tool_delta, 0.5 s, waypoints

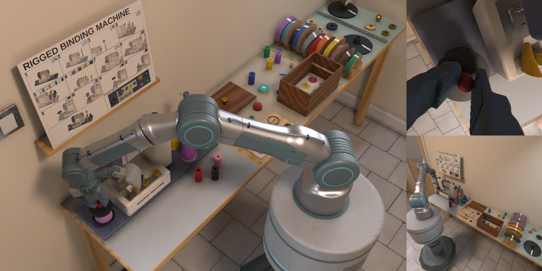R -322 1211 820, 11 98 18, 98 -14 14, 18. Base. Camera 1341, 0 74 68, 100 0 0

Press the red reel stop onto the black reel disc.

R500501500500500500511 B500500500
